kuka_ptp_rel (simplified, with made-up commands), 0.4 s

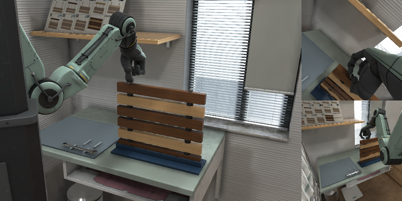R joints 70 16 114 19 -97 -25, 337 -466 1044, 0 0 -100, 80 -60 0, 0, tips 11 44 129, 33 62 131, 8 53 85, -13 50 76. Torso joints 751. Base. Camera -745 -152 1342, 89 -33 -31, -34 -94 1

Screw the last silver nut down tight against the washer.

PTP_REL {A1 -0.05, A2 0.00, A3 -0.05, A4 -0.04, A5 0.06, A6 0.01}
SET_thumb({thumb_x 4.0, thumb_y -1.8, thumb_z 0.0})
SET_index({index_x -1.2, index_y 0.9, index_z 0.3})
